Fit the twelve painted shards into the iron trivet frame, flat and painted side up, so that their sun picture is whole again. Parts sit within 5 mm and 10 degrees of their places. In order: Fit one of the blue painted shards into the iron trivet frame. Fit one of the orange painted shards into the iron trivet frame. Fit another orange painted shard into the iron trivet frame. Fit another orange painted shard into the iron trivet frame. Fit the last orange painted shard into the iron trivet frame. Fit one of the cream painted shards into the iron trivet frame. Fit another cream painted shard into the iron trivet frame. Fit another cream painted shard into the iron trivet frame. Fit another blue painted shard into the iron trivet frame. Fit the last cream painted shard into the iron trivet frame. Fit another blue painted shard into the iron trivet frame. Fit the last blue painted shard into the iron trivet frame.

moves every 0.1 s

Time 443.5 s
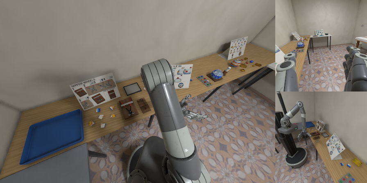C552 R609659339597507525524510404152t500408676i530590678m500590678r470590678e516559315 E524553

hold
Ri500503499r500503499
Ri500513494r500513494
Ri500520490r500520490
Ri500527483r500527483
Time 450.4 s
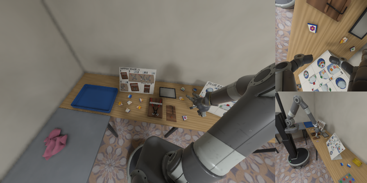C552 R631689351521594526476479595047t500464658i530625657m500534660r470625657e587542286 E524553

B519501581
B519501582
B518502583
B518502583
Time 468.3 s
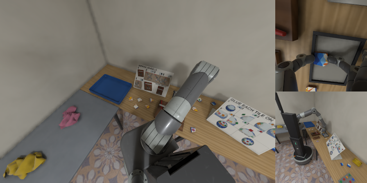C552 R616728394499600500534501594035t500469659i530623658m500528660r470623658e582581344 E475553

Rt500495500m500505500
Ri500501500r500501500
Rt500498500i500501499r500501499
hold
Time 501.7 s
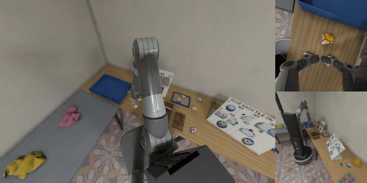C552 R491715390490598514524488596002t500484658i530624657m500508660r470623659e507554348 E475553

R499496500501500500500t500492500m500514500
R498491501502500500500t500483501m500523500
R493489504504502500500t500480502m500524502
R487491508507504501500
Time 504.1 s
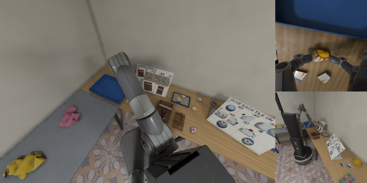C552 R479729402500600501531500595050t500462660i530624657m500535662r470623659e477574351 E475553

R500509501
R499505500
hold
hold
hold
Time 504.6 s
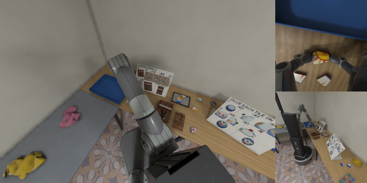C552 R479730402500600500531500595050t500462660i530624657m500535662r470623659e477576352 E475553

Rt500505498m500496498
hold
Rm500496498
Rt500498500m500499499
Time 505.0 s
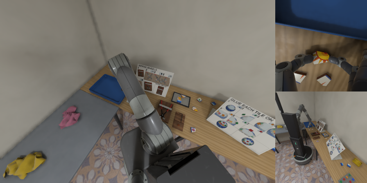C552 R479730402500600500531500595043t500466658i530624657m500532660r470623659e477576352 E475553

Rt500501500i500498502m500494498r500501499
Ri500495505r500499501
R501498500i500493506r500498502
R502492499t500503498m500494498r500497502
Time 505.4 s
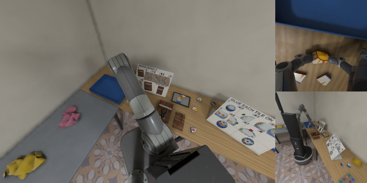C552 R479730402500600500531500595042t500465659i530619662m500530660r470621661e477576352 E475553

R505484496i500496503m500494498r500497503
R511477491502500501500t500504498i500495503m500493498r500497503
R519474485505500501500t500505498i500494504r500494505
R527475481507500502500i500493505m500492497r500496503
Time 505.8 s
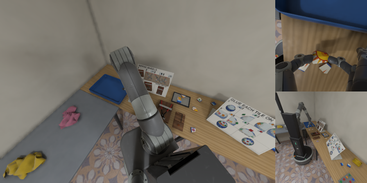C552 R485720397498600506531495595042t500465658i530613666m500530660r470615665e482565347 E475553

R532479479508500502500t500506498i500493505m500491497
R532484481507500501500
R529489483506500501500t500507497i500495503m500489496r500501499
R528491484506500501500i500496502r500501499
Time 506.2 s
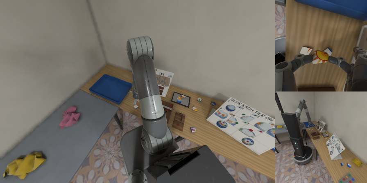C552 R497713390496599516531486594042t500464658i530607670m500530660r470611668e501553345 E475553

R532492485506500500500t500508496i500496502m500488495r500501499
R534493485506500499500i500495502m500487495r500501499
R539493484505500498500t500509496i500495503m500486494r500502499
R547493484505500497500i500495503m500485494r500502499e543492490
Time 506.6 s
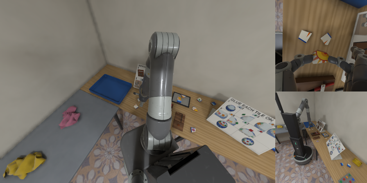C552 R513710384498597526530476592042t500465658i530601673m500530660r470607671e524547342 E475553

R555495485504500496500e539494489
R558496487502500496500t500510496i500496502r500499500
R560498491500500495500
R561499494499501495500
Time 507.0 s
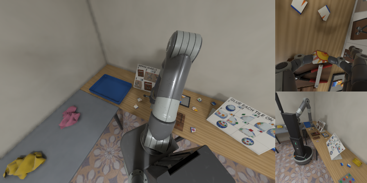C552 R542708378505595529528470591042t500465658i530596676m500530660r470603673e540545337 E475553

R560500498499501495500
R561501501499500494500
R562503503498500495500
R561504507497501496500
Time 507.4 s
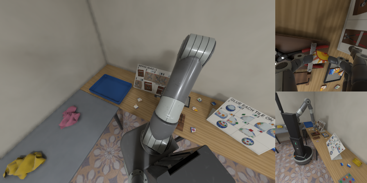C552 R570709379512596527526471592042t500465658i530596676m500530660r470602674e552547335 E475553

R560504510495501498500
R558505512494500499500
R557505513494500500500
R554506515493500502500
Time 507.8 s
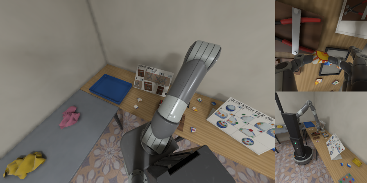C552 R593711384512597519526478594042t500465658i530596676m500530660r470602674e561554337 E475553

R552506516493500503500
R549507517493500504500
R546508517493500504500
R545510517494500504500
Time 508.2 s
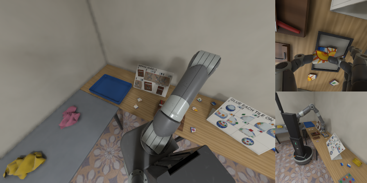C552 R617715392505600506527493596042t500465658i530596676m500530660r470602674e572566341 E475553

R540511517495500504500
R533512515496500504500
R523513511498500502500
R514513507499500501500
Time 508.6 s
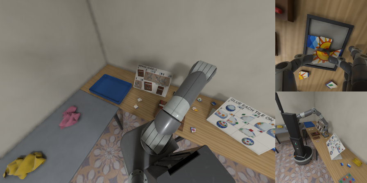C552 R630721398500600500527500596042t500465658i530596676m500530660r470602674e581582345 E475553

R507509504
hold
hold
hold
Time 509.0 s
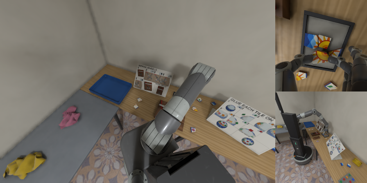C552 R631723398500600500527500596042t500465658i530596676m500530660r470602674e583585346 E475553

R500502500501501499500
R500504500502502500500
R499506500
R499506500
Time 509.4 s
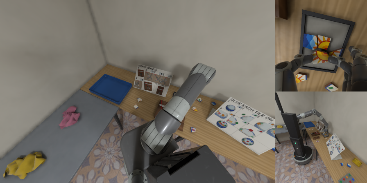C552 R631725398500600502528498596042t500465658i530596676m500530660r470602674e583586346 E475553

R499505501
R499503501
R499502501
R499502501
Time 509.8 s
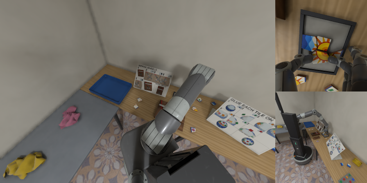C552 R631726399500600502529498596042t500465658i530596676m500530660r470602674e583587347 E475553

R499502500
R499503500
hold
hold
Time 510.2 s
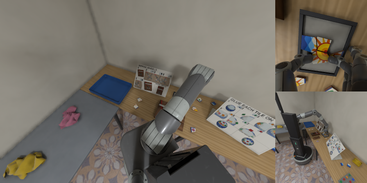C552 R630727399500600502529498596042t500465658i530596676m500530660r470602674e583588347 E475553

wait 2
Rt500505498i500499500m500492497r500503498
Rt500501500i500501500m500499500r500501500
Rt500499502i500501500m500502500
Rt500498503r500501499
Ri500501499m500503500r500502499
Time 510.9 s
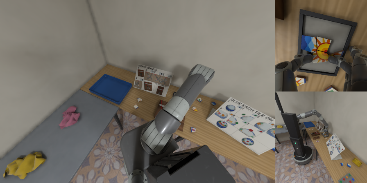C552 R630727399500600502529498596044t500464660i530597676m500531660r470602674e583588347 E475553

Rt500500499i500514492m500504501r500512492
Rt500501497i500521487m500503500r500513491
Ri500520487m500502500r500516488
Rt500500499i500514490
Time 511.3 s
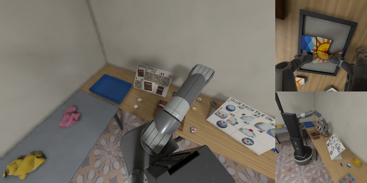C552 R630727399500600502529498596047t500464658i530615665m500535660r470612667e583588347 E475553

Ri500508493
Rt500499500i500505496r500505495
R500496499i500504496m500499500r500504496
R500489499r500504496
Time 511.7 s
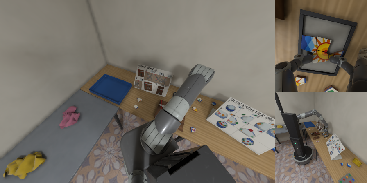C552 R630727399500600502528498596048t500463658i530621660m500535660r470620661e583587347 E475553

R501482497502501498500r500503497
R502478494505503494500i500505496
R504479490509506491500i500503497r500503497
R505482487512509490500i500503497r500503497
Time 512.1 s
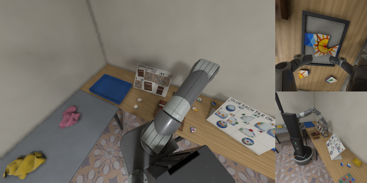C552 R632718397508599510533488594047t500463658i530624658m500534660r470618662e580576342 E475553

R508485481512514491500i500501499r500503497
R511487475511520493500t500501500r500503497
R515490470510524496500r500504497
R518494466508527500500
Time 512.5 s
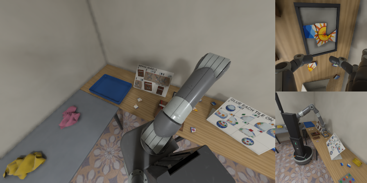C552 R637712386524595522555468577047t500464658i530625657m500534660r470617664e579565335 E475553

R520497464506528503500
R520500465506528504500r500505496
R517503467507526503500r500505496
R516505471506523502500r500504496
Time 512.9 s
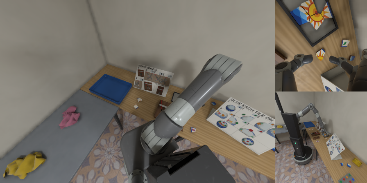C552 R646712371528594521583465543047t500464658i530625657m500534660r470623659e583563328 E475553

R512508478504516501500
R507512487502509501500r500503497
R503510493501504500500r500503497
R501504498
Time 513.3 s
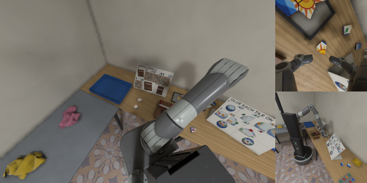C552 R650716364530593520590465526047t500464658i530625657m500534660r470622660e587565325 E475553

hold
hold
Rr500503497
R501501500500500502500
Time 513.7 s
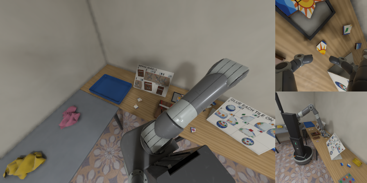C552 R650716364531593520590465526047t500464658i530625657m500534660r470621661e588566325 E475553

R502503501498500504500
R504505503496500505500r500503497
R505507504495500507500
R507510505494500510500r500503497
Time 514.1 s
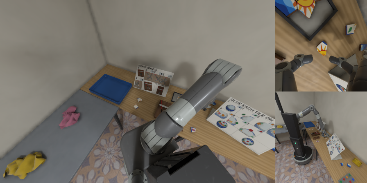C552 R651719365523596515592473528047t500464658i530625657m500534660r470619662e587569330 E475553

R509514505492500513500r500503497e501530526
R509515506491500513500r500503497e503534524
R506514505493500510500r500503497e506532516
R505513502495500507500e507526509
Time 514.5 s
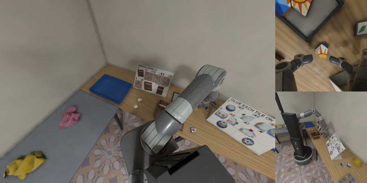C552 R654725367505600504595494529047t500464658i530625657m500534660r470616664e589583339 E475553

R503513501497500505500r500505496
R502512501498500503500
R501510501r500506495
R500505501r500505496
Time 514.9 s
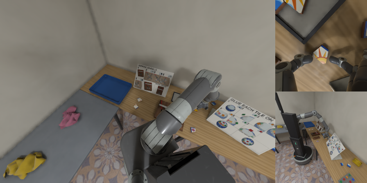C552 R655730367500600500595500530047t500464658i530625657m500534660r470620661e591591341 E475553

Rr500504496
R500500500
hold
hold
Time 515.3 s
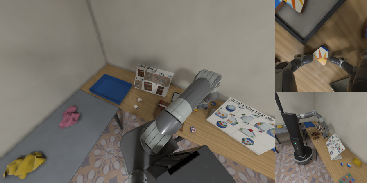C552 R655731368500600500595500530047t500464658i530625657m500534660r470624657e591591341 E475553

Rt500504500m500495500
hold
Rt500503500m500495500
Rt500506500m500495500
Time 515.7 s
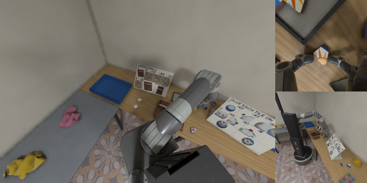C552 R655731368500600500595500530039t500467658i530625657m500529660r470624657e591591341 E475553

Rm500495500
Rt500500499m500499500
Rt500502498i500497502m500494497r500498502
Rt500506496i500493506m500488494r500494505
Rt500510496i500493506m500484493r500493506
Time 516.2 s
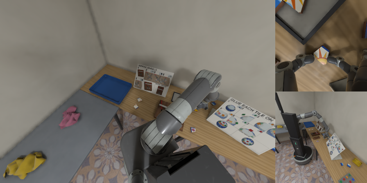C552 R655731368500600500595500530035t500468658i530622659m500527660r470622659e591591341 E475553

Ri500492506r500492506
R500495500t500511496i500492506m500484493r500492506
R499488501i500492506r500492506
R497479503501500499500i500492505r500492505
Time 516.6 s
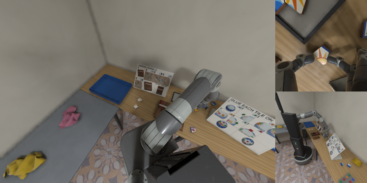C552 R655729368500600500596500530035t500469658i530613666m500527660r470614665e590589340 E475553

R494471507502501497500i500492505r500492505
R490469513503501495500i500492505r500492505
R485475519505501493500i500492505r500492505
R481482524506502493500i500492504r500492504
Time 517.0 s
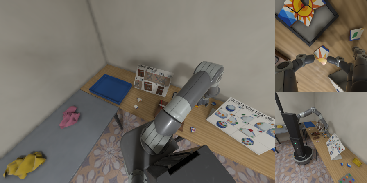C552 R652717372506600504596493528035t500469658i530604672m500527660r470604672e583577340 E475553

R479487528507502493500
R475491535506503495500r500496502
R469495543504504498500i500497501r500497501
R468498546501503502500
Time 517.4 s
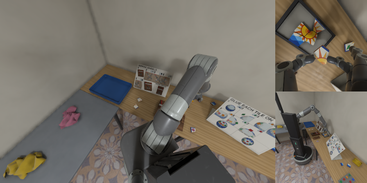C552 R640712389515598514596482522035t500469659i530596676m500527660r470597676e573571345 E475553

R472502542498503506500
R478505535495502507500
R482508529494502507500
R485510524494502507500
